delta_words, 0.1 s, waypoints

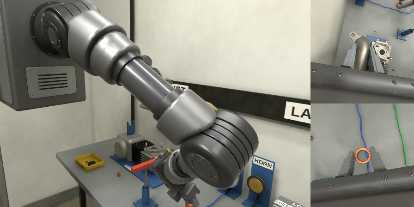R 128 494 674, 44 82 37, 64 0 -77, 35. L 63 288 1056, 37 82 -44, -77 0 -64, 27. Camera 561, 0 22 98, 100 -1 0

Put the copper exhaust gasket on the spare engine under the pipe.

R right 1 up 32 away 14 tipaway 0 close 35 L up 1 tipaway 0 close 27
